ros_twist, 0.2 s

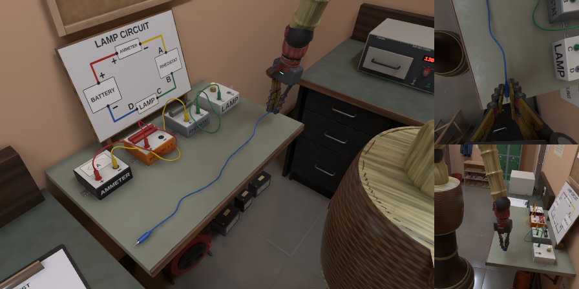R 550 -292 73, 13 6 -99, 98 -17 12, 11. Base. Camera 112 548 710, 48 -57 -66, -76 -64 0

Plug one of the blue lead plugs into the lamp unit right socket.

twist: {linear: {x: 0.080, y: 0.004, z: 0.095}, angular: {x: 0.61, y: -0.64, z: -0.64}}
gripper: {position: 0.000}
cmd_vel: {linear: {x: 0.000, y: 0.000}, angular: {z: 0.00}}
